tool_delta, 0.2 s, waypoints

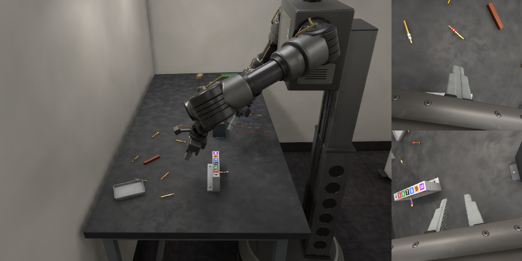R 129 714 1260, -49 82 -31, 4 37 93, 30. L -65 726 1057, -36 91 19, 11 -16 98, 0. Base. Camera 835, -2 50 87, 100 4 0

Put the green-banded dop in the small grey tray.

R500500500 L507498506500500501513 B500500500
